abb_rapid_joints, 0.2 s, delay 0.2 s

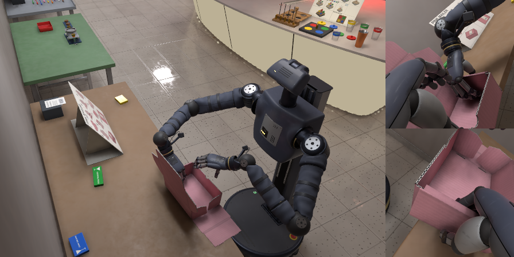R joints 66 35 -67 76 105 -81 -57, 536 -127 817, -16 -1 -99, -9 100 1, 7, tips 16 38 123, 21 60 125, 4 60 123, -12 66 121, -27 61 109. L joints 54 38 -59 131 38 -58 36, 461 -18 936, 30 -35 -89, -58 68 -46, 90, tips 15 13 123, 21 -91 125, 4 -92 125, -13 -92 122, -28 -97 106. Torso joints 597. Base. Camera 1040 853 2045, -38 -67 -64, -88 48 3
T_ROB_R: MoveAbsJ [66.3,34.6,-66.6,75.8,105.2,-81.2,-57.1], vmax, fine, tool0;
T_ROB_R: g_MoveTo 7.1;
T_ROB_R: Set_thumb [15.9,37.9,123.2];
T_ROB_R: Set_index [21.1,59.8,124.8];
T_ROB_R: Set_middle [4.4,60.3,123.5];
T_ROB_R: Set_ring [-12.0,65.5,120.8];
T_ROB_R: Set_little [-27.1,60.5,109.1];
T_ROB_L: MoveAbsJ [54.3,37.7,-59.2,131.0,37.5,-58.0,36.0], vmax, fine, tool0;
T_ROB_L: g_MoveTo 89.5;
T_ROB_L: Set_thumb [14.7,13.0,122.7];
T_ROB_L: Set_index [21.2,-91.2,125.5];
T_ROB_L: Set_middle [4.4,-91.8,125.1];
T_ROB_L: Set_ring [-12.6,-92.1,121.7];
T_ROB_L: Set_little [-27.8,-97.1,106.1];
Set_torso [597.3];
Set_base [0.0,0.0,0.0];

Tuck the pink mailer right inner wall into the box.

T_ROB_R: MoveAbsJ [66.0,34.2,-67.0,74.9,104.9,-81.4,-57.4], vmax, fine, tool0;
T_ROB_R: g_MoveTo 3.8;
T_ROB_R: Set_thumb [15.9,41.1,122.1];
T_ROB_R: Set_index [20.8,58.5,123.9];
T_ROB_R: Set_middle [4.3,63.2,125.3];
T_ROB_R: Set_ring [-12.2,66.8,121.2];
T_ROB_R: Set_little [-27.1,60.3,109.1];
T_ROB_L: MoveAbsJ [51.5,28.4,-62.0,130.2,24.4,-65.5,42.4], vmax, fine, tool0;
T_ROB_L: g_MoveTo 53.0;
T_ROB_L: Set_thumb [14.8,-7.7,124.5];
T_ROB_L: Set_index [21.2,-72.7,125.5];
T_ROB_L: Set_middle [4.4,-72.7,125.3];
T_ROB_L: Set_ring [-12.6,-73.4,121.8];
T_ROB_L: Set_little [-27.3,-79.6,109.1];
